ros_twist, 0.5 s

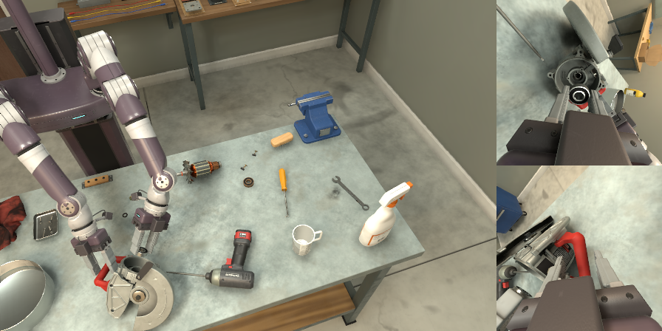R 655 73 980, 58 10 -81, -31 -89 -33, 56. L 648 197 1022, 50 -53 -68, 16 -72 68, 38. Base. Camera 1205 389 2007, -60 16 -78, 30 95 -3

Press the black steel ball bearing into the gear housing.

right_twist: {linear: {x: 0.014, y: 0.002, z: -0.021}, angular: {x: -0.01, y: 0.00, z: 0.00}}
right_gripper: {position: 0.056}
left_twist: {linear: {x: 0.036, y: -0.015, z: -0.028}, angular: {x: -0.04, y: 0.01, z: 0.03}}
left_gripper: {position: 0.028}
cmd_vel: {linear: {x: 0.000, y: 0.000}, angular: {z: 0.000}}
